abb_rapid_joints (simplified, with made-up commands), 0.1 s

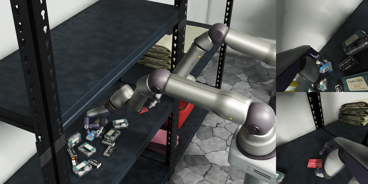R joints -16 76 84 39 -31 19, 653 0 643, 32 59 -74, 79 -60 -14, 22, tips 17 21 137, 25 82 138, 5 36 98, -11 30 88. L joints 9 73 76 -114 49 103, 705 362 652, -7 42 -90, -90 -42 -12, 5, tips 16 -30 136, 24 -70 138, 5 -32 88, -11 -28 78. Camera -320 1315 1811, 52 -65 -56, -78 -62 0
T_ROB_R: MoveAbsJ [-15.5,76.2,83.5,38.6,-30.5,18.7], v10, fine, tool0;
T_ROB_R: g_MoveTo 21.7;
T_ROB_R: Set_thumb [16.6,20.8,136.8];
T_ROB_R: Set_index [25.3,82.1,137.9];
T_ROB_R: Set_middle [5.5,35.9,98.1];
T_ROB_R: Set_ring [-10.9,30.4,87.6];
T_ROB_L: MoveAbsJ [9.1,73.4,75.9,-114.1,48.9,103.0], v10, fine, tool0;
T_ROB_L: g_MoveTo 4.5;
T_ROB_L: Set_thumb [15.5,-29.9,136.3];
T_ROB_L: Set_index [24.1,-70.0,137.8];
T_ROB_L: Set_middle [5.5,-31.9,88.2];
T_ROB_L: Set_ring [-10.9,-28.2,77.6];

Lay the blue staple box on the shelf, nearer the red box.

T_ROB_R: MoveAbsJ [-16.2,71.0,90.0,41.1,-29.6,16.4], v300, fine, tool0;
T_ROB_R: g_MoveTo 21.6;
T_ROB_R: Set_thumb [16.5,21.3,136.1];
T_ROB_R: Set_index [25.5,81.6,137.9];
T_ROB_R: Set_middle [5.5,36.0,98.3];
T_ROB_R: Set_ring [-10.9,30.5,87.6];
T_ROB_L: MoveAbsJ [7.0,72.2,75.6,-112.5,47.1,99.3], v200, fine, tool0;
T_ROB_L: g_MoveTo 0.0;
T_ROB_L: Set_thumb [17.3,-39.9,133.8];
T_ROB_L: Set_index [23.1,-60.0,134.8];
T_ROB_L: Set_middle [5.5,-30.9,83.2];
T_ROB_L: Set_ring [-10.9,-27.2,72.6];
